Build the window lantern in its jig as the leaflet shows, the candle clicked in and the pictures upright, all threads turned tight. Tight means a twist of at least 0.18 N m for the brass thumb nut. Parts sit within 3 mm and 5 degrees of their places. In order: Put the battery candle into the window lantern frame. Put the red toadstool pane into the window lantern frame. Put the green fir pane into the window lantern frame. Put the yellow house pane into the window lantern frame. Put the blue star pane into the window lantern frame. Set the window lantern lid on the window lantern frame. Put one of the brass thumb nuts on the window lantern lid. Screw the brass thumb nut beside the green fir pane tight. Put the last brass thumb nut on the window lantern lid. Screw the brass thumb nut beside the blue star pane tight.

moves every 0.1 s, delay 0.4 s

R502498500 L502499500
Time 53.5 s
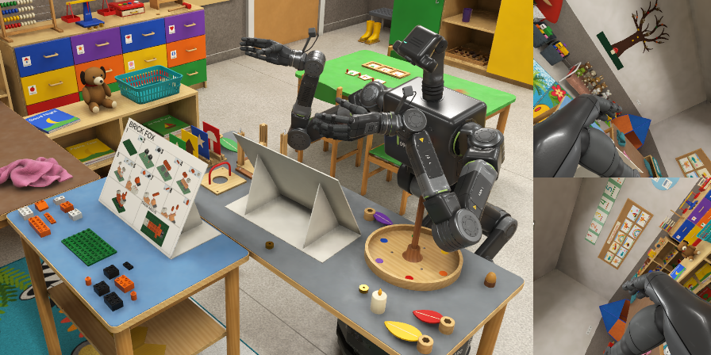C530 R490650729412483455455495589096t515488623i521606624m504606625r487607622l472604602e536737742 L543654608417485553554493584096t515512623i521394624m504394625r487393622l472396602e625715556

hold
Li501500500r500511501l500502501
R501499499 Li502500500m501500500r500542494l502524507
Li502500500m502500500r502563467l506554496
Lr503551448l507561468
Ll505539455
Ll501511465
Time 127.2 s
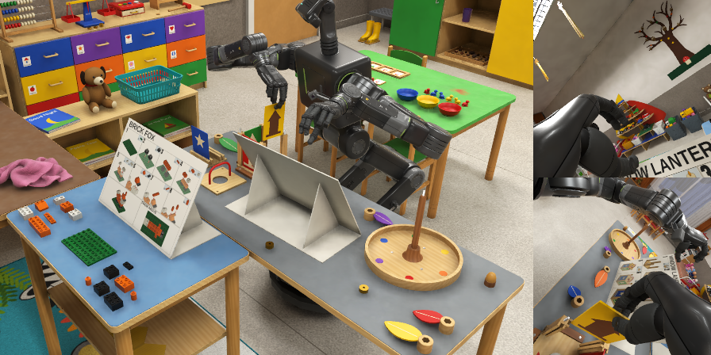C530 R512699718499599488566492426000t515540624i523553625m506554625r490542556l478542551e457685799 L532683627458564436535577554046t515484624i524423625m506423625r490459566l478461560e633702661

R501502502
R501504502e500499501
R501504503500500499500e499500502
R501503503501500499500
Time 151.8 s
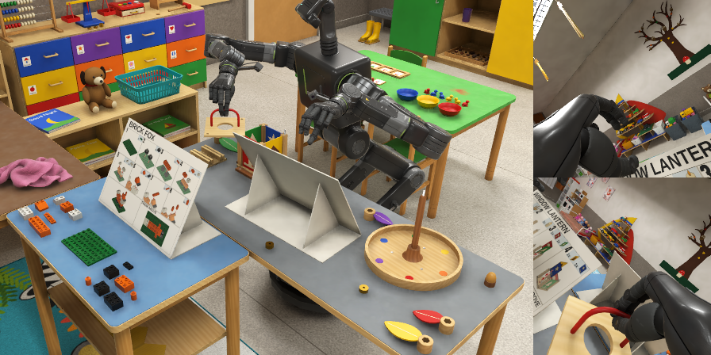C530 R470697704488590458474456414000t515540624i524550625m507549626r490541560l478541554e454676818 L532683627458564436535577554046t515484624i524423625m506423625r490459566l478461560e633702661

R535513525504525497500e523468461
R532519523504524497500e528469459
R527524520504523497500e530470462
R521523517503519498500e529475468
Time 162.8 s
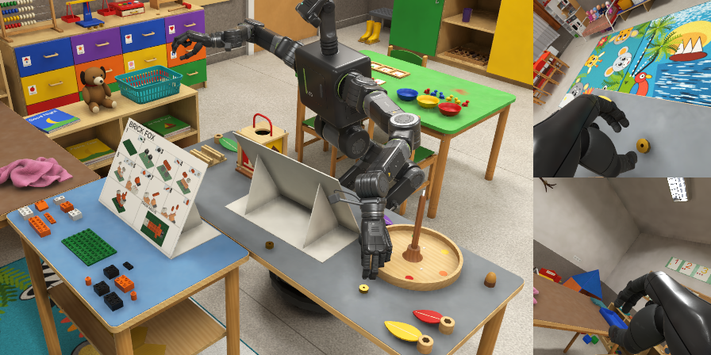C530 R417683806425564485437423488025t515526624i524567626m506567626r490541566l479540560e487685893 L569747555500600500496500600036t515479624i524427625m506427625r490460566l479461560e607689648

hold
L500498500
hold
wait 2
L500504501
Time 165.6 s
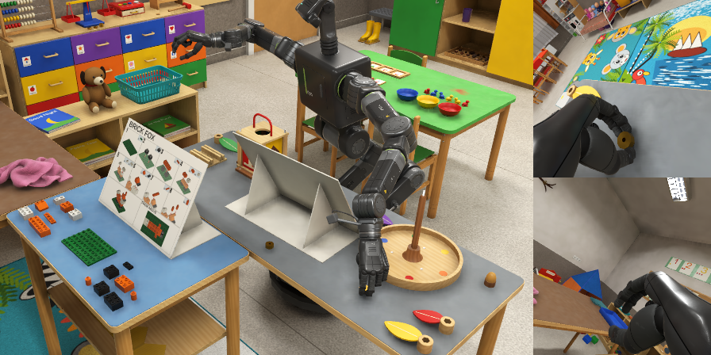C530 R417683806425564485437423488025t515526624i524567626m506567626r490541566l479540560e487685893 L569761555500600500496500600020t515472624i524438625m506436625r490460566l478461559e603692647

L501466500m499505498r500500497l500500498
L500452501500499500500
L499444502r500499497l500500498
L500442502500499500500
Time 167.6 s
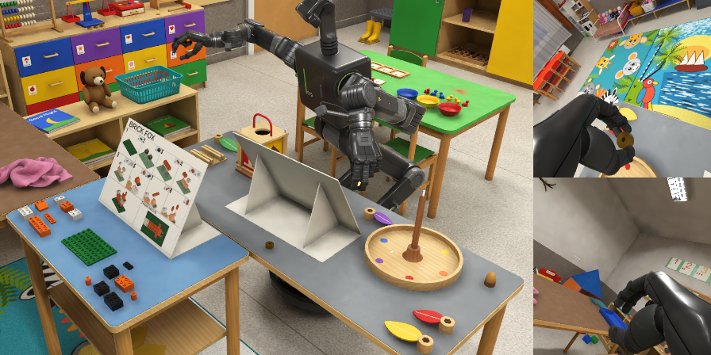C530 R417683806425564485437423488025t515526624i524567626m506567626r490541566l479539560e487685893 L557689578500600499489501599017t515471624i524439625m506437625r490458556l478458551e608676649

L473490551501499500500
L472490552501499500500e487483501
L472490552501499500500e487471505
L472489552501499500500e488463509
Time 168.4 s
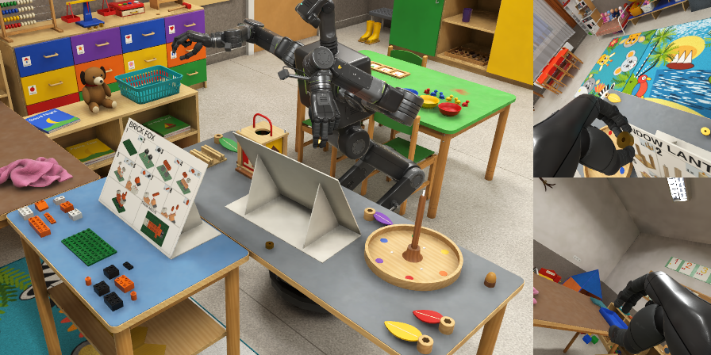C530 R417683806425564485437423488025t515526624i524567626m506567626r490541566l479539560e487685893 L535680621500600499485501599017t515471624i524439625m506437625r490458556l478458551e602663652

L474489551501499500500e473467518
L474489550e471469520
L474490550501499500500e469472522
L474493550501499500500e468475523
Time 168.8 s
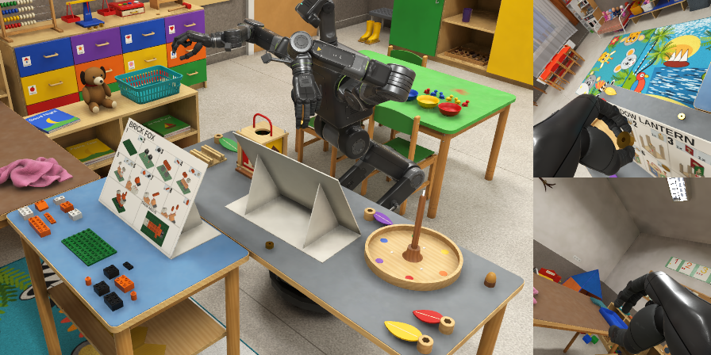C530 R417683807425564485437423488025t515526624i524567626m506567626r490541566l479539560e487685893 L524676642500600499483501599017t515471624i524439625m506437625r490458556l478458551e593647658

L475499548501499500500e468480522
L477507545500499501500e468485519
L478517543501498501500e467491517
L480525540t501488497i499506498m500506498r500499500e467495516
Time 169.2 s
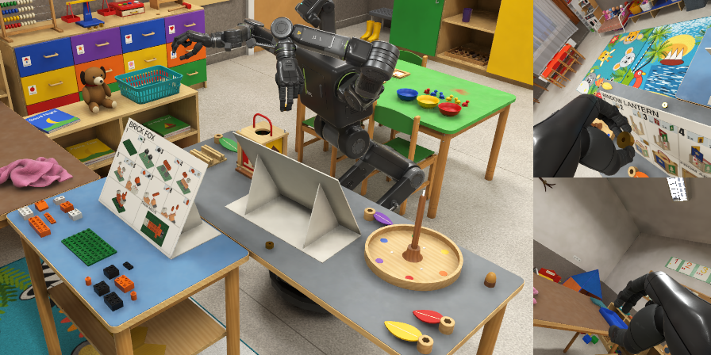C530 R417683807425564485437424488025t515526624i524567626m506567626r490541566l479539560e487685893 L513672664500600499481501598017t515471624i524439625m506437625r490458556l478458551e580635667

L480532539501499500500t501487497i499507498e465498516
R501498499 L481534538500499500500e464500517
L481536538e462503519
L481537538501499500500t501487496e462506520
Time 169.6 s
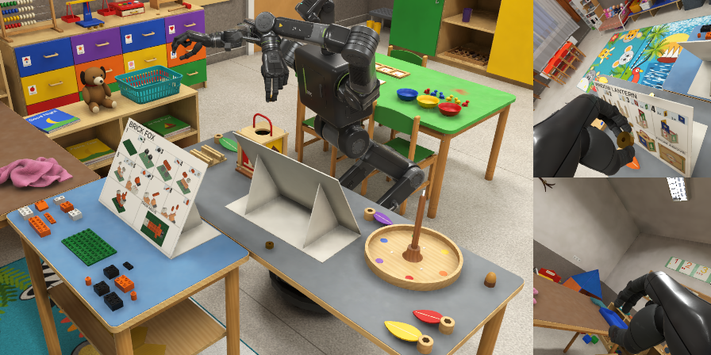C530 R417683807425564485437424488025t515526624i524567626m506567626r490541566l479540560e487685893 L503677683500600500479500598017t515471624i524439625m506437625r490458556l478458551e566631675

L481536538
L481535537500499501500
L482536538500498501500
L482536538
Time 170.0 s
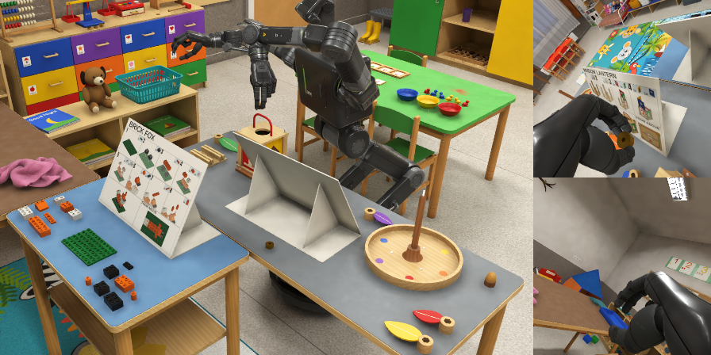C530 R417683807425564485437424488025t515526624i524567626m506567626r490541566l479540560e487685893 L494692700500600499477501597017t515471624i524439625m506437625r490457556l478458551e550631684

L483532534501499500500
L486527528
L491519520
L495511512500500501500t502489497i499505498
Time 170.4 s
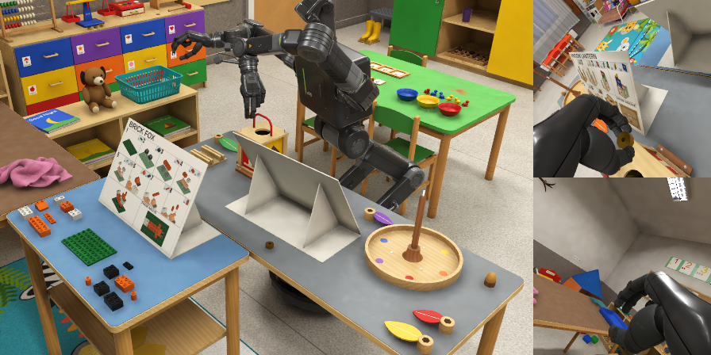C530 R417683807425564485437424488025t515526624i524567626m506567626r490541566l479539560e487685893 L486708716500600499475501597017t514470624i524439625m506437625r490457556l478458551e534637695

L498504505t502491498i499504498m500505498
hold
Lt501491498
hold
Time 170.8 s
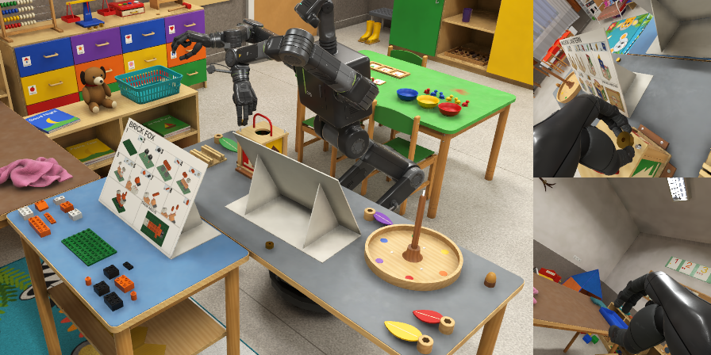C530 R417683807425564485437424488025t515526624i524567626m506567626r490541566l479540560e487685893 L480719727501600500474500597017t514471624i524439625m506437625r490457556l478458551e525643702

hold
hold
L502499499
L502499498
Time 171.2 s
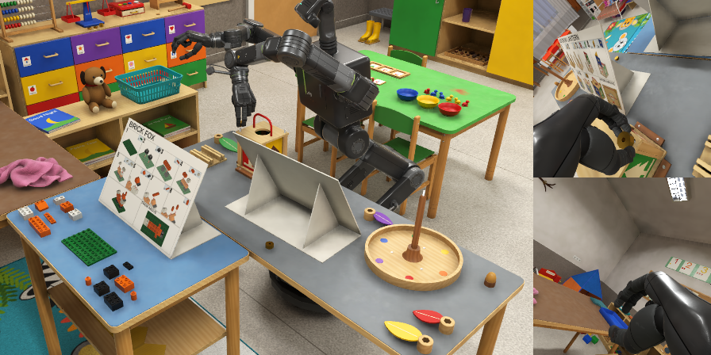C530 R417683807425564485437424488025t515526624i524567626m506567626r490541566l479540560e487685893 L479719728500600500474500597018t515471624i524439625m507437625r490457556l478458551e525643702

L502499498
L502499499
hold
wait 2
L501500499
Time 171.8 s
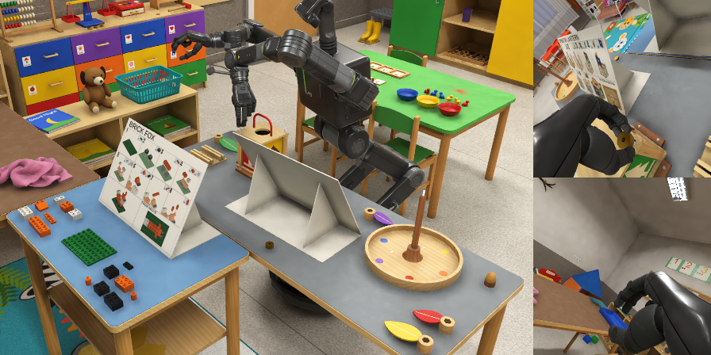C530 R417683807425564485437424488025t515526624i524567626m506567626r490541566l479540560e487685893 L479720728500600500474500597018t515471624i524439625m507437625r490457556l478458551e525643702

L501502499
L502503498
L502504499
L501504499
L501503500
L501502500
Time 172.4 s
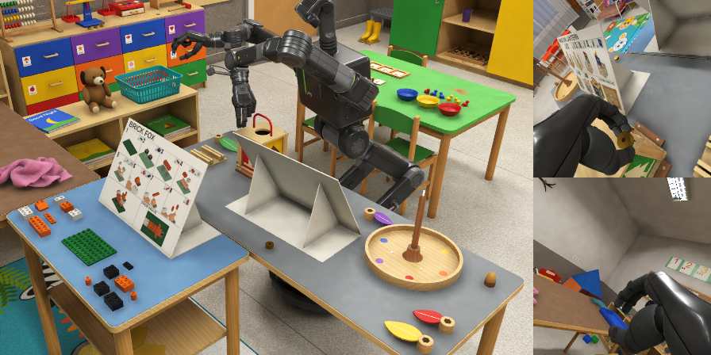C530 R417683807425564485437424488025t515526624i524567626m506567626r490541566l479540560e487685893 L480721727500600500474500597018t515471624i524439625m507437625r490457556l478458551e525643702

hold
hold
hold
L501500499t501489497m499506498
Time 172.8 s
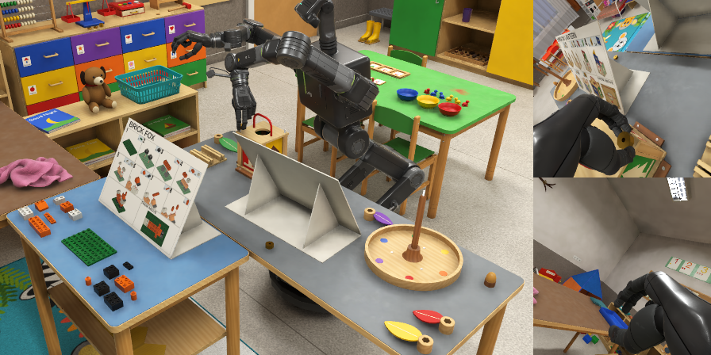C530 R417683807425564485437424488025t515526624i524567626m506567626r490541566l479539560e487685893 L479722727500600500474500597018t515471624i524439625m507437625r490457556l478458551e524644702

Lt501488497
L502501500i499505499
L502502500
hold
L502501500500502500500
L502501500500511500500t501486496i499507498m500507497
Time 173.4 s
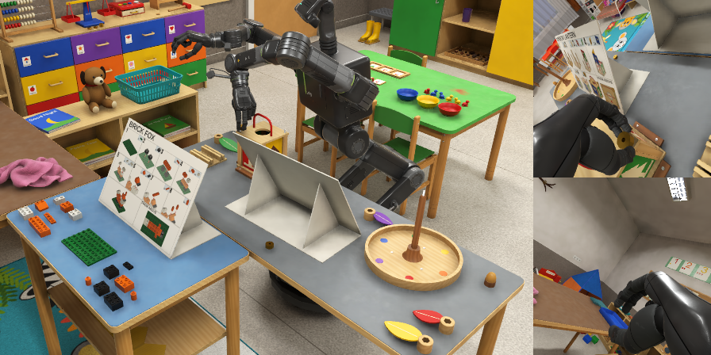C530 R417683807425564485437424488025t515526624i524567626m506567626r490541566l479540560e487685893 L479723727500600500474500597018t515471624i524439625m506437625r490457556l478458551e524644702

L502501500500523500500t501485496m500508497
L502501500500539500500t501484495i499508497
L502501499501551499500
L502501499500555499500
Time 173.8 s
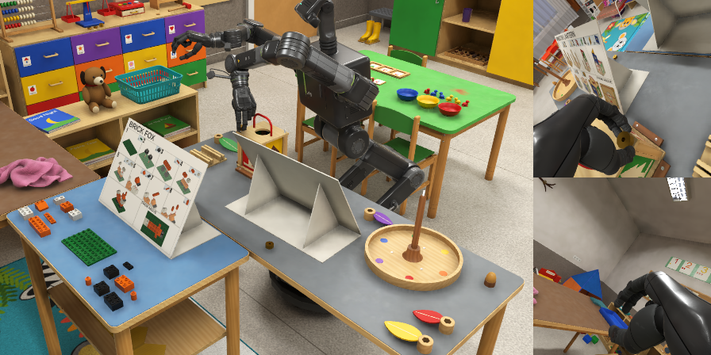C530 R417683807425564485437424488025t515526624i524567626m506567626r490541566l479539560e487685893 L479723727500600500477500597018t515471624i524439625m506437625r490457556l478458551e524644701

L502501499500557500500e527500462
L502501500500558500500
L502501499500557500500e533512454
L502501499500557500500
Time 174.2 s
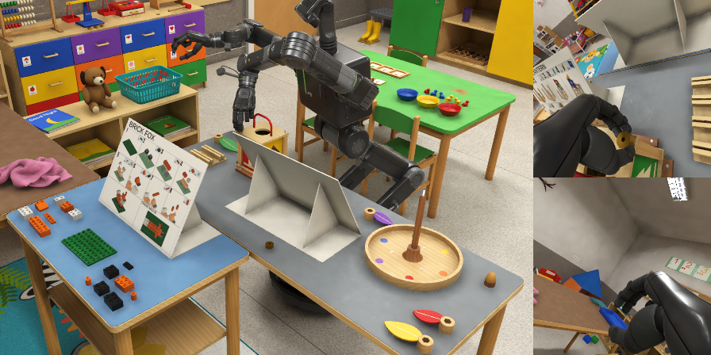C530 R417683807425564485437424488025t515526624i524567626m506567626r490541566l479540560e487685893 L479723727500600500534500594017t516471624i524439625m506438625r490457556l478458551e531643690

L502501499500556500500e534522457
L502501499501550501500e528517471
L501501499501544501500
L501501499500541500500
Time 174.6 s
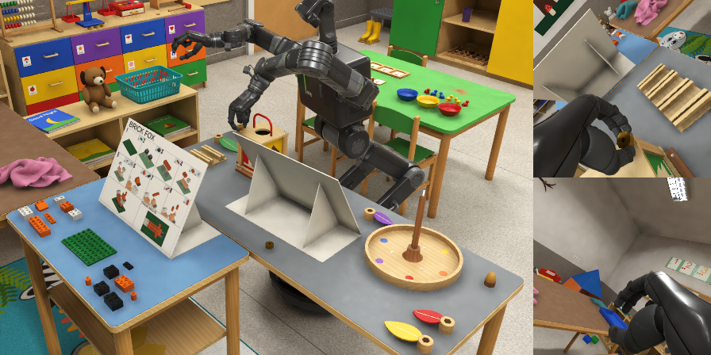C530 R417683807425564485437423488025t515526624i524567626m506567626r490541566l479540560e487685893 L480723727501600500592499539017t516471624i524439625m506438625r490457556l478458551e544647672

L501501499500539500500
L500501499501538500500e499544480
L500500499501539500500e493560480
L501501498501542500500t499483495i499506498e485562489
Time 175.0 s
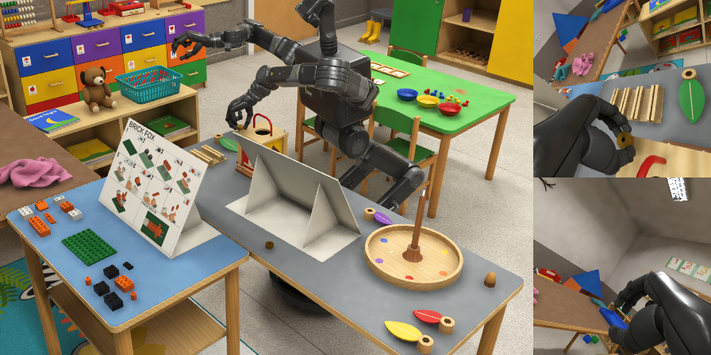C530 R417683807425564485437424488025t515526624i524567626m506567626r490541566l479540560e487685893 L480723728500600500596500471017t516471624i524439625m506438625r490457556l478458551e553654662

L501501498500546500500e478554500
L501501499500552500500t499484495m500506497
L501501499501549500500t499493498i499503499m500503499
L500501499501539500500t500501500i500501500m500501500
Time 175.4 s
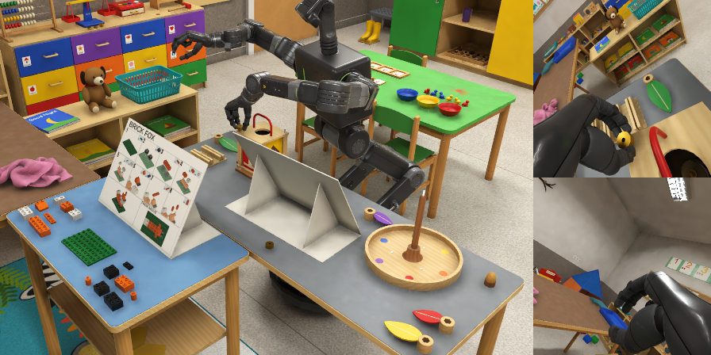C530 R417683807425564485437424488025t515526624i524567626m506567626r490541566l479539560e487685893 L480723727501600500565499424017t516471624i524439625m506438625r490457556l478458551e550675656

L500500500501524500500t500501500i500499500m500499500
L501500500500511500500t500501500i500499500
Lt499501500i500498500m500497500
Lt500503500i500497500m500496500
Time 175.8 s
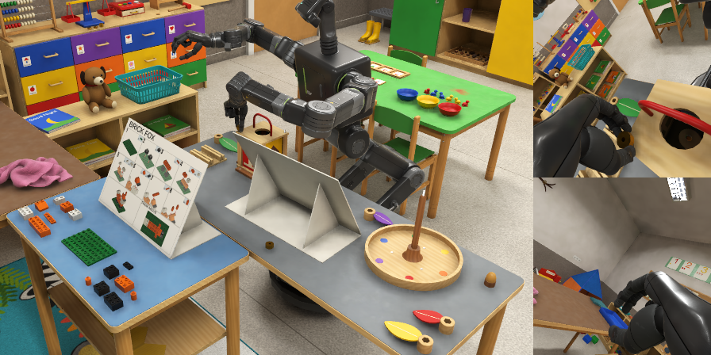C530 R417683807425564485437424488025t515526624i524567626m506567626r490541566l479540560e487685893 L480723727500600500503500400018t516471624i524438625m506438625r490457556l478458551e539686661

Li500497500m500497500
Lt500501500i500497500m500497500r500501501l500501501
L501499499500496500500t499500500r500501502e503496498
L501499499500486500500i500498500r500502506l501502505e511495492
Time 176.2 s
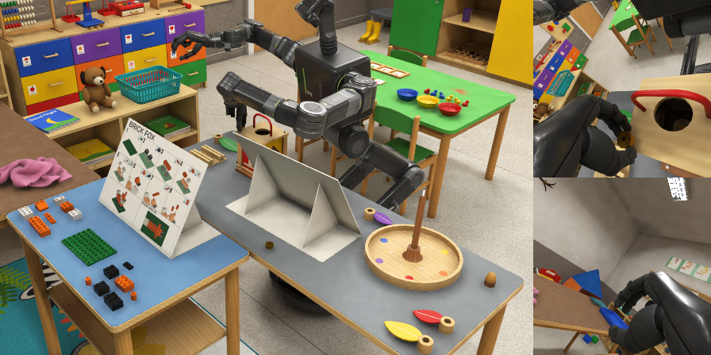C530 R417683807425564485437424488025t515526624i524567626m506567626r490541566l479540560e487685893 L480724727500600500488500401023t516474624i524436625m506436625r490457556l478458551e537687662

L502499499500473500500r500501504l501501503
L503499499500459500500i499499500r500503504l501501503
L502498499500452501500r500502503l501502503e531481484
L502499500500453501500r500501503e526472490
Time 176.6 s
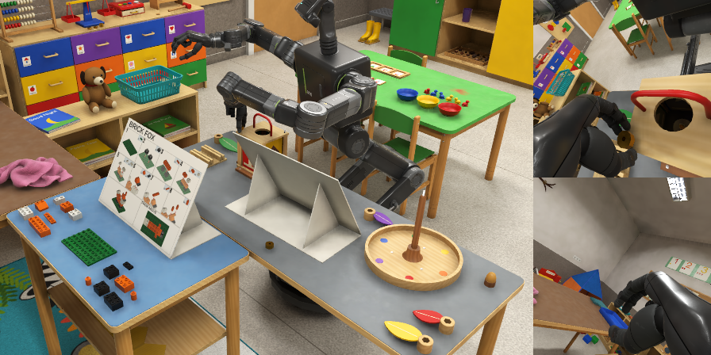C530 R417683807425564485437424488025t515526624i524567626m506567626r490541566l479540560e487685893 L479724727500600500493500400028t516475624i524433625m506432625r490458557l478459552e539686661

L502498500501456501500l500500502e519467497
L502499500501458500500r500499501
L502499499501458500500r500499501l500499501
L501499500500458500500r500499501l500500502e496473510
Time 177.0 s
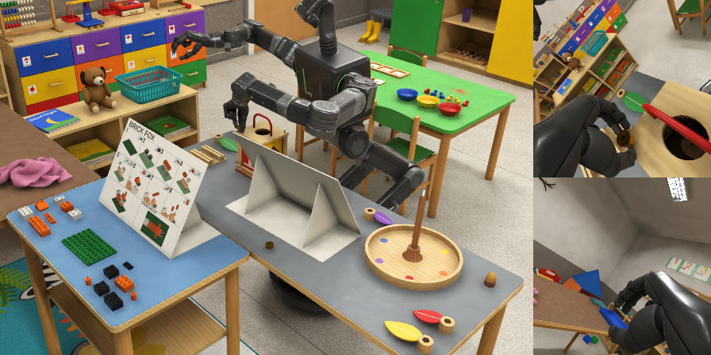C530 R417683807425564485437423488025t515526624i524567626m506567626r490541566l479540560e487685893 L480724727500600499550499413029t516475624i523432625m506432625r490461563l479462557e550678655

L501498499500457500500r500499502
L501498500500457500500r500500501
L501499500500452500500e473478525
L501499500500447500500
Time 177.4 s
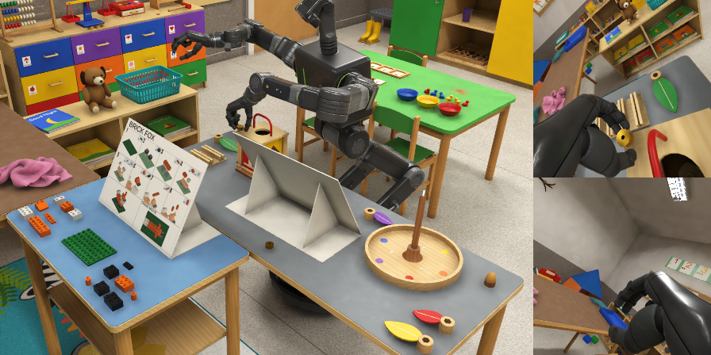C530 R417683807425564485437424488025t515526624i524567626m506567626r490541566l479540560e487685893 L480724727500600500591500458029t516475624i523432625m506432625r490460565l478461558e552667657

L501498500500446500500
L501499500500445500500e463485541
L501499500499445500500
L502499500499445500500t499498500i500501500m500502500
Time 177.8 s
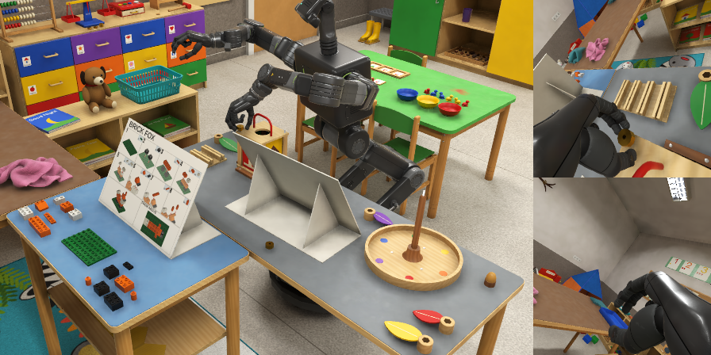C530 R417683807425564485437424488025t515526624i524567626m506567626r490541566l479540560e487685893 L480724727500600500597500522029t516475624i523432625m506432625r490460566l478461560e542658667

L502500500500445499500t499495500i500504500m500504500e474495539
L502500500500446499500m500504500e482486541
L501499500500455500500t501500500i500504500m500504500e489484536
L501498500500468500500t502497499i500499500m499500500
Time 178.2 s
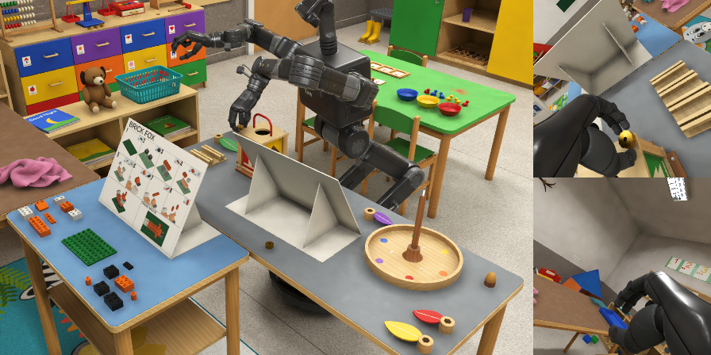C530 R417683807425564485437424488025t515526624i524567626m506567626r490541566l479540560e487685893 L480723727499600500552500585028t516475624i523432625m506432625r490460566l478461560e528654683

L501499499501491500500t502490498i500502499m500502499r500500499l501499499
L501500499501515500500t502483495i499506498m500505497r500500497l501499497
L502499499500536500500t501486496i499505498m500504498e512492488
L502499499500549500500t501485496i499505499m500504499r500500497l501500497
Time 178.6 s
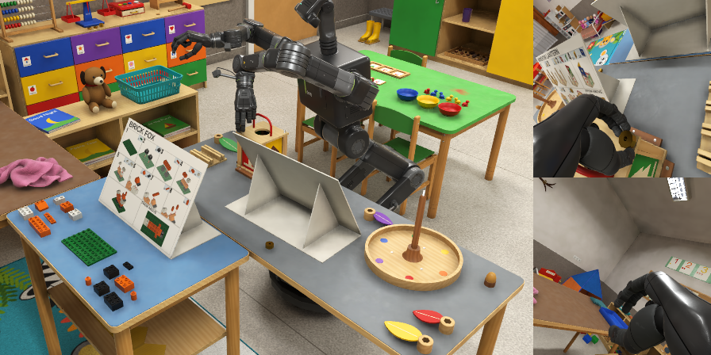C530 R417683807425564485437424488025t515526624i524567626m506567626r490541566l479540560e487685893 L480724727500600499485501599022t514474625i523436625m506437625r490460566l478461560e523649696

L502499499500555500500t501484495i499506498m500505498r500500497l501500498e521502466
L501499499500556500500t501482495i499508498m500506498l500500498
L501499499500557500500t501480493i499510497m500508497r500500497l500500498e531508457
L501499500500557500500l500500498
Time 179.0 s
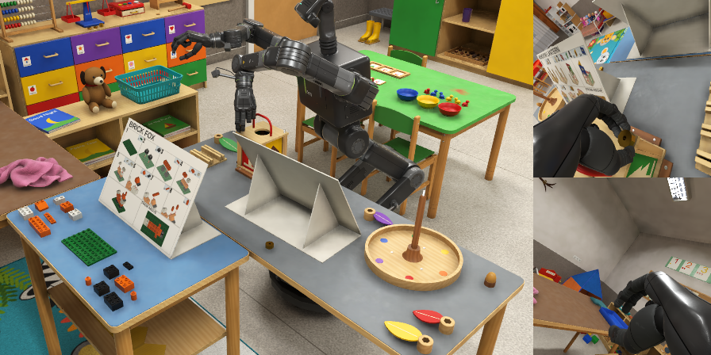C530 R417683807425564485437424488025t515526624i524567626m506567626r490541566l479539560e487684893 L480724727500600500513500599019t515470624i523436625m506438624r490460563l479460557e527647691

L501499500500557500500t501479493i499511497m500509497r500499497l500499498e537518456
L502499500501557500500t501480493l500499498
L502499500501552501500t501482494i499510497m499508497r500499498l500499498e533520468
L502499501501546501500t501480493i498511496m499509496r500499498
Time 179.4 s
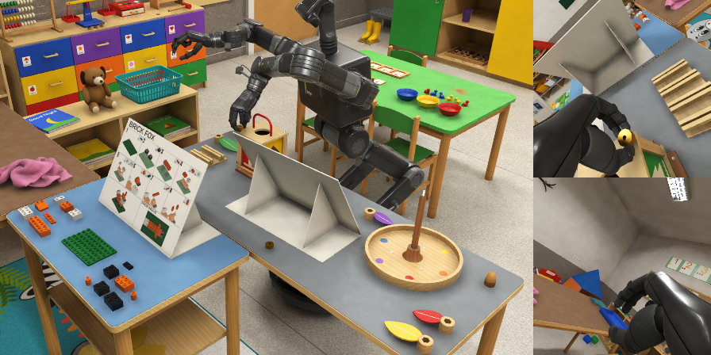C530 R417683807425564485437424488025t515526624i524567626m506567626r490541566l479540560e487685893 L480724727501600500580500560018t516469624i523435625m506438624r490460560l479460554e539651674

L502499501500543500500l500499499
L502499500500542500500i498512497r499499499
L501498500501541500500r499498499e501534487
L501499500501542500500e492549489
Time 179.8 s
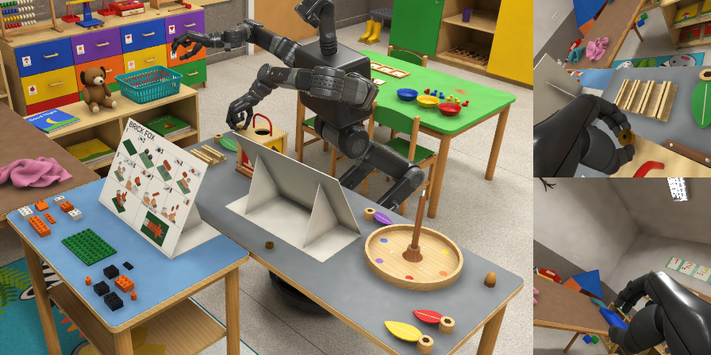C530 R417683806425564485437423488025t515526624i524567626m506567626r490541566l479540560e487685893 L480724726500600500599500487017t516469624i524435625m506438624r490459557l478459552e552659660

L502499499500544500500t501484495i498510497m500507498e484550496
L502499499500548500500t501487496i498509497m500506498
L502499500500551501500t501488497i498508498m500505498
L502499500501546501500t500495499i500503499m500503499
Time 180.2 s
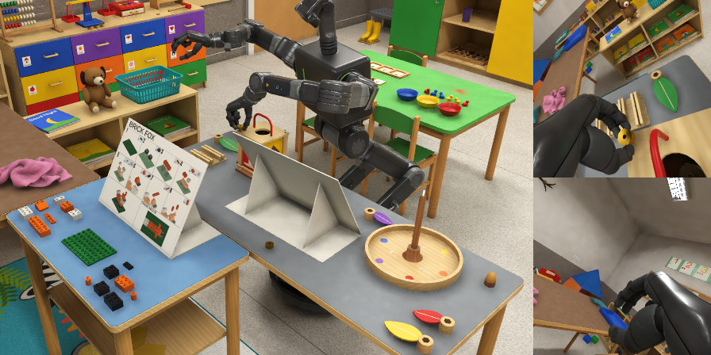C530 R417683807425564485437424488025t515526624i524567626m506567626r490541566l479539560e487685893 L480724727501600500575499433017t515469624i524436625m505438624r490457556l478458551e552673655

L502499500500536500500t501500500i501500500m500500499e476507515
L502499500500523500500t501500500i501499500m500499500
Lt501501500i500498500m500498500
Lt500501499i500497500m500498500
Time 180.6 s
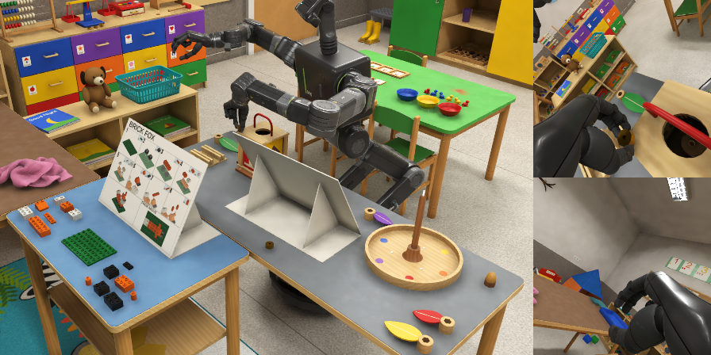C530 R417683807425565485437424488025t515526624i524567626m506567626r490541566l479540560e487685893 L480723727500600500515500401018t514469624i524436625m505438624r490457556l478458551e542686659

Lt500502499m500498499
hold
Lt500501500m500499500
hold
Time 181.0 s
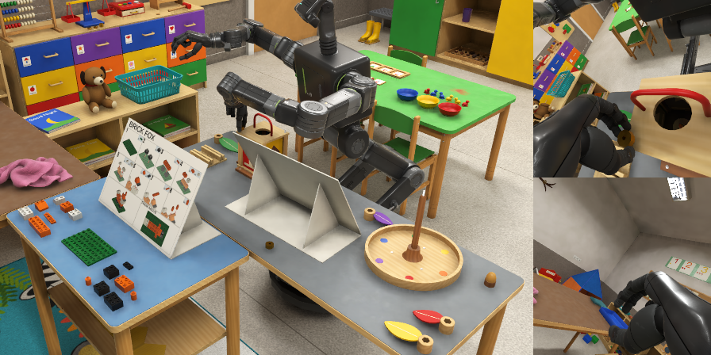C530 R417683807425564485437424488025t515526624i524567626m506567626r490541566l479540560e487685893 L480723727500600501488501401022t515471624i525434625m505435625r490457556l478458551e538686662

L500500499t500501501i499500500r500501502l500501501
Lm501499501r500502506l500501503
Lt500501501r500501504l501503504
Lr501503504l501501505
Lt501501500m500499500r500502504
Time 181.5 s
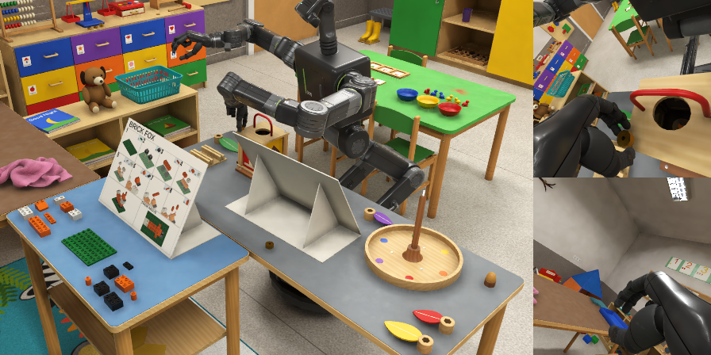C530 R417683807425564485437424488025t515526624i524567626m506567626r490541566l479540560e487685893 L480724727500600500488500401025t515473624i525432625m505433624r490457556l478458551e537686662

L502499500500497500500l500500503
L502499500500487500500r500500502
L502499499500474500500r500499502l500500502
L502499499499460500500e527487484
